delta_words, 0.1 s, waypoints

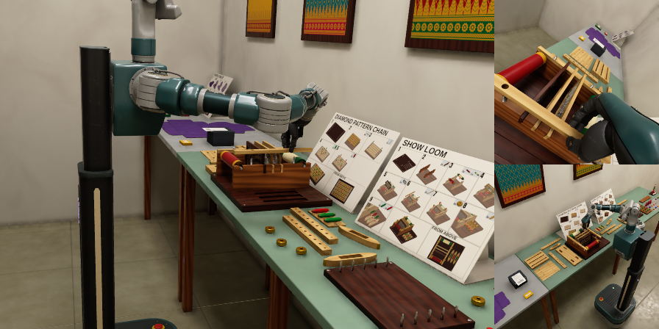R 166 378 1733, -4 100 -1, -37 -1 93, 11, tips 15 32 124, 23 59 125, 6 58 125, -11 43 56, -22 42 51. Base. Camera 1348, 1 25 97, 100 -5 0

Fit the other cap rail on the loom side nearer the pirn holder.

R left 1 down 13 away 2 cw 1 close 11t501515495i499493498m499492496r500500500l501500500 B500500500
